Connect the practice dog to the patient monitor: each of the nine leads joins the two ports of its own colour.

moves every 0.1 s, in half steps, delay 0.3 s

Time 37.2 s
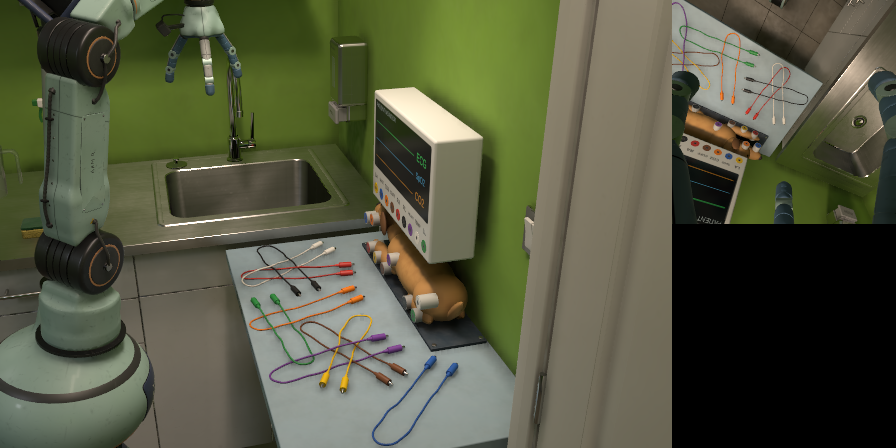C526 R433593631500600501473499596142t500418647i571541647m429541647e395564559

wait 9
R502502500t500501500i499500500m501500500
R508516504498498496500t500512500i490494500m510494500
R516534508494496490500
R530562515488490482500t500510499i491495499m509495499
R542586521485484476500t500507499i491495499m509495499
R549600525481478472500t500506500i490494500m510495500
R551604525481474470500t500505500i490494500m510494500
R551608525479470469500t500506500i489494500m511494500
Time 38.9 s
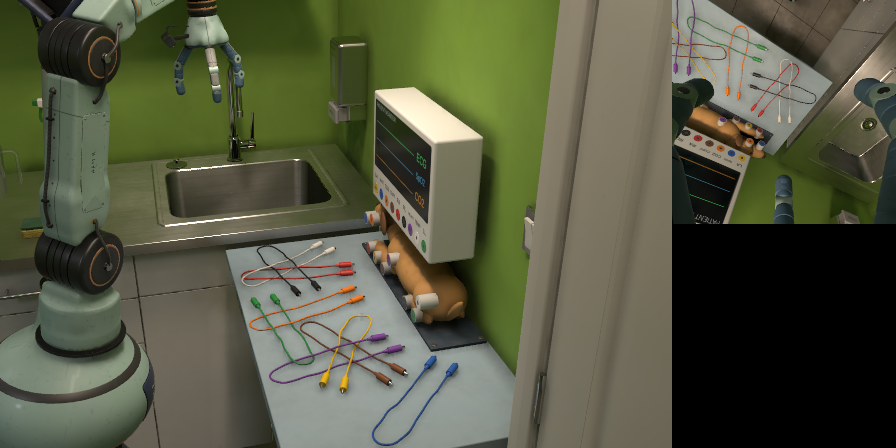C526 R437601633507600496470506595123t500430647i560535647m440535647e395564560

R551606525479466471500t500507500i490494500m510494500
R551606525479462475500t500508500i490494500m510494500
R553610525479460477500t500509500i490494495m510494495
R553610523478458479500t500509500i490494491m510494491
R553608523478458483500t500509500i488493487m512493487
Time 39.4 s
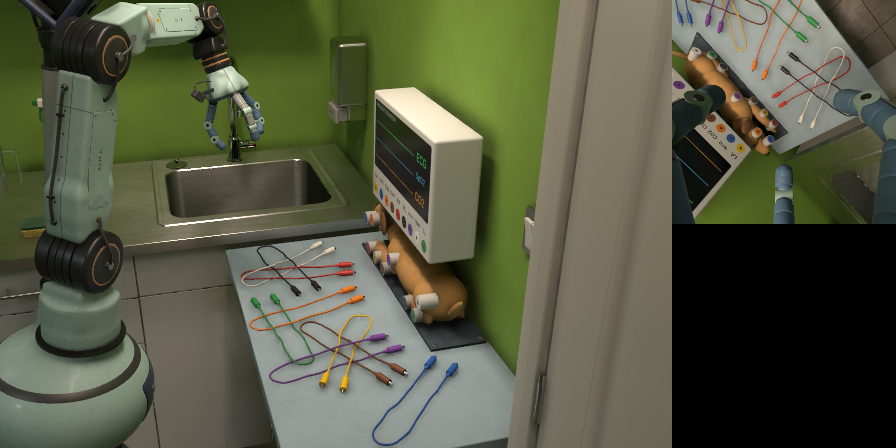C526 R451629639536592483452534581093t500440646i545526647m455526647e398565568

R553606523480458488500t500511495i490494490m510494490
R553608525482456490500t500512492i490495495m510494495
R553610525484456494500t500512489i491495498m509495498
R553608523484458496500t500513491i495497500m505497500
R555610523486456500500i496497500m504497500
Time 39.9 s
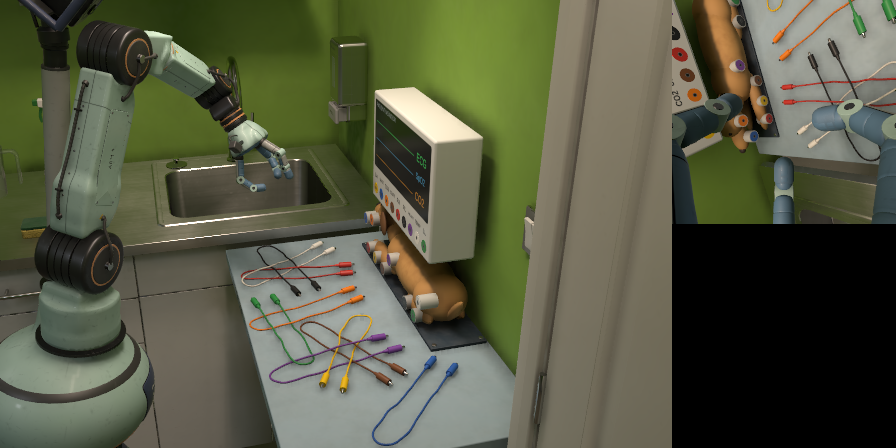C526 R467659646557580483434557549056t500455645i527516634m472516634e404570582

R555606523488456502500t500507497
R554602521490460504500t500505499i498499500m502499500
R546592519494466506500t500505500
R536572513496474506500t500505500
R524546507498482504500t500505499i496498498m504498498
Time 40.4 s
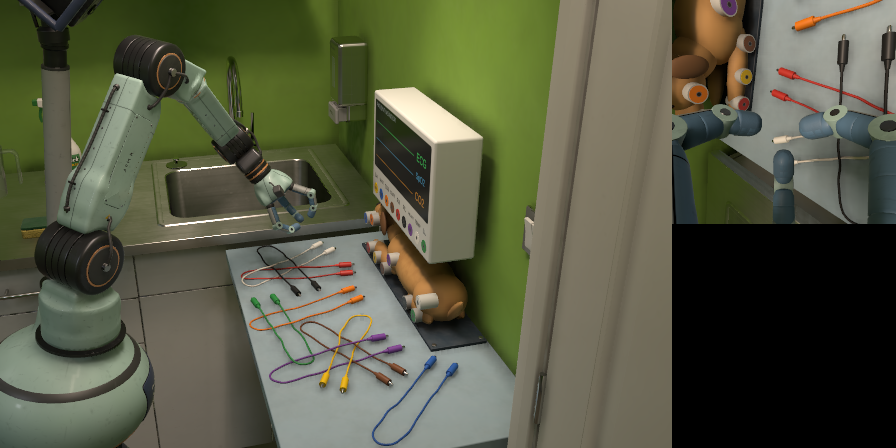C526 R482689653563577497423563511031t500473633i519511633m481511633e415580597

R512522504t500500499i499500500m501500500
R504506502t500501500
Rt500500501i502501501m498501501
hold
R502500500i501500500m499500500
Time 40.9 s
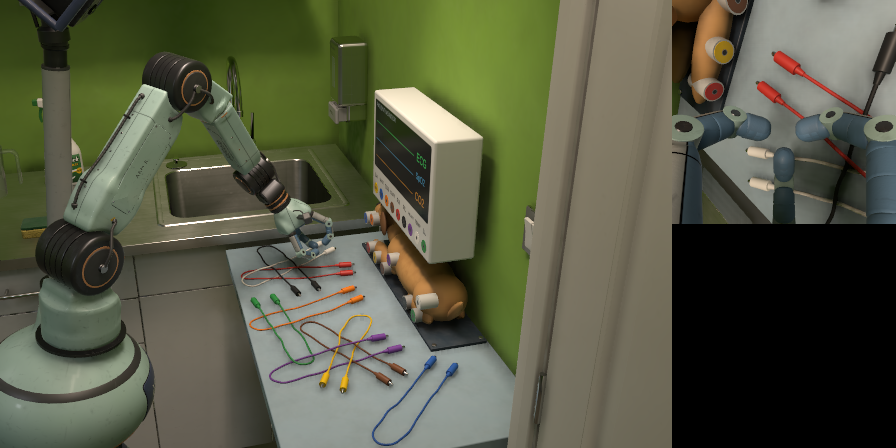C526 R490705656560580506420560491023t500480632i516509632m484509632e424588603

R510502500500498500500
R520506502500496500500
R534514505500494500500
R544522505500492500500
R542530505
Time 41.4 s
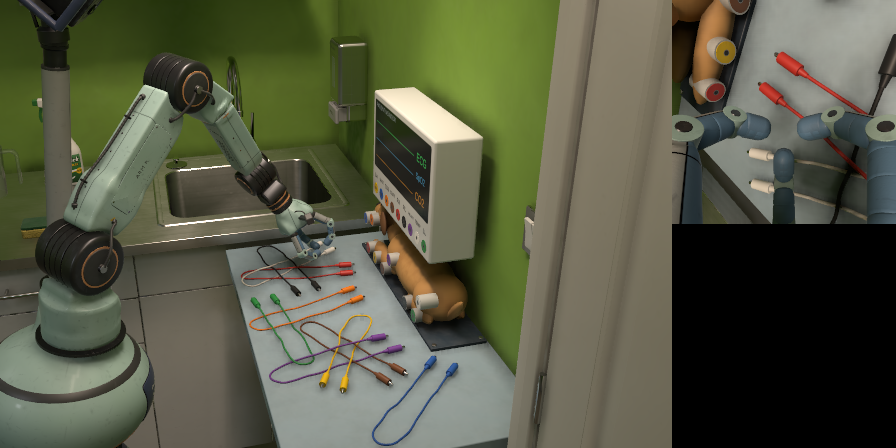C526 R491706656560580507421560491025t500480633i518510633m482510633e425589603

R534536503500496500500
R520536504
R510530502t500506500i496498500m504498500
R504522502
R500514500i496498500m504498500
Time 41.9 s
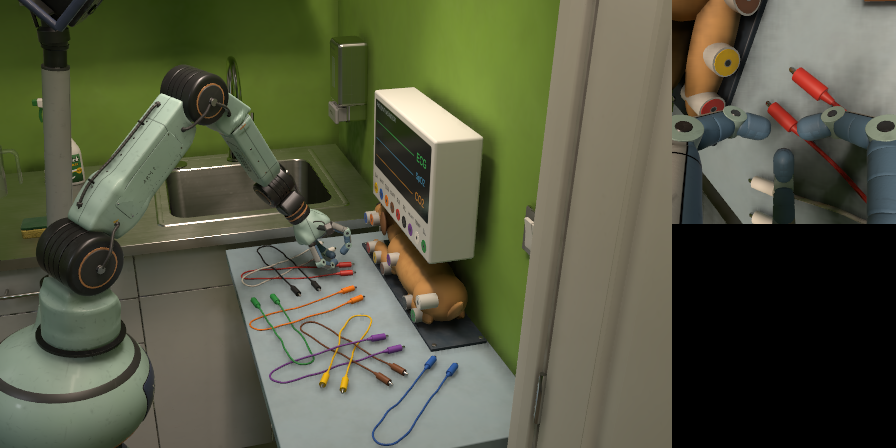C526 R501713658559580510421560487025t500480633i518510633m482510633e431595605

Rt500504499i496498500m504498500
Rt500504499i495499500m504498500
Rt500504500i495499500m504498500
R500506502t500499500i495499500m504498500
Ri495499500m502499500
